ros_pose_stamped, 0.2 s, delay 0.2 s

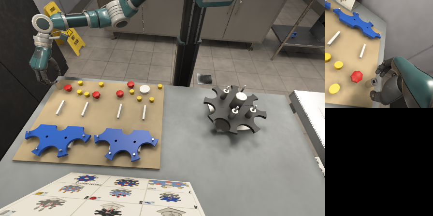R 181 -736 76, 1 2 -100, 89 -46 -1, 44, tips 14 17 125, 23 76 125, 6 76 125, -10 41 66, -22 40 59. Base. Camera 808 -357 611, -58 13 -81, 17 98 4
pose: {position: {x: 0.1813, y: -0.7364, z: 0.0756}, orientation: {x: -0.854, y: -0.520, z: -0.008, w: 0.009}}
gripper: {position: 0.0440}
thumb: {thumb_x: 0.0145, thumb_y: 0.0172, thumb_z: 0.1246}
index: {index_x: 0.0234, index_y: 0.0763, index_z: 0.1254}
middle: {middle_x: 0.0061, middle_y: 0.0761, middle_z: 0.1254}
ring: {ring_x: -0.0098, ring_y: 0.0407, ring_z: 0.0663}
little: {little_x: -0.0218, little_y: 0.0395, little_z: 0.0590}
base: {forward: 0.0000, left: 0.0000, turn_left: 0.000}

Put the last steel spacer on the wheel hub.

pose: {position: {x: 0.1822, y: -0.7359, z: 0.0711}, orientation: {x: -0.854, y: -0.520, z: -0.008, w: 0.008}}
gripper: {position: 0.0438}
thumb: {thumb_x: 0.0145, thumb_y: 0.0173, thumb_z: 0.1246}
index: {index_x: 0.0234, index_y: 0.0764, index_z: 0.1254}
ring: {ring_x: -0.0098, ring_y: 0.0407, ring_z: 0.0665}
little: {little_x: -0.0214, little_y: 0.0396, little_z: 0.0585}
base: {forward: -0.0001, left: -0.0001, turn_left: 0.000}
